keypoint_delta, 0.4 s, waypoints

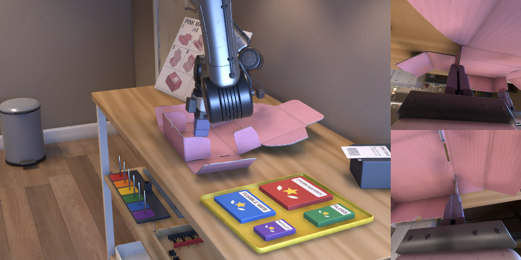R 8 560 1536, -13 99 -4, 30 0 -95, 0. L 79 578 1795, -50 85 -15, 30 0 -95, 2. Base. Camera 645, 0 34 94, 100 1 0

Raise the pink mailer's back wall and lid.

R499502499499500499499500499 L421475476593534533596534524 B500500500
